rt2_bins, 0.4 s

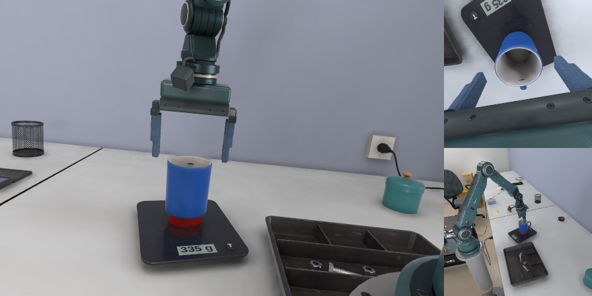R 428 -164 151, 7 -6 -100, 66 75 0, 110. Camera 48 166 273, 67 -72 -21, -71 -69 11

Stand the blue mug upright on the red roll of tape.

0 126 129 164 128 128 128 0
